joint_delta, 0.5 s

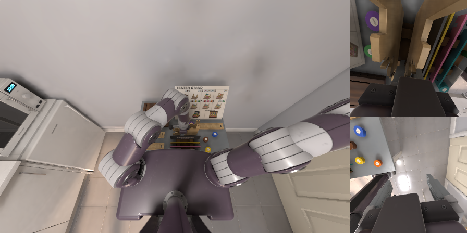R joints 72 25 29 102 0 24 -71, 173 -529 239, 0 0 -100, 0 -100 0, 94. L joints -39 58 27 83 0 12 -50, 357 -57 67, -1 0 -100, -100 -1 1, 22. Torso joints 863. Base. Head 0 60. Camera 8 -3 922, 50 0 -87, 0 -100 0

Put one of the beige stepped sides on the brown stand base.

L500498500501498502497478 B500500500
